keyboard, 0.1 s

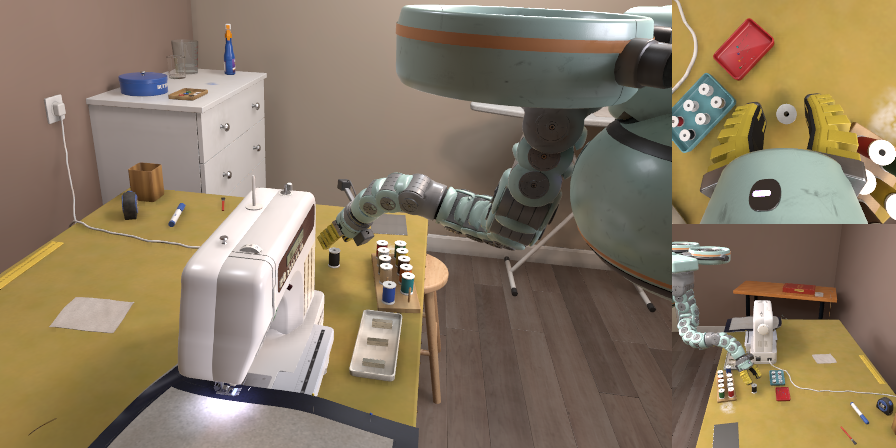R 19 563 1184, -43 75 50, 75 0 66, 44. Camera 639, 1 41 91, 100 -3 0

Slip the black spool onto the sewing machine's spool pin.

> a1 f5 w3 x5
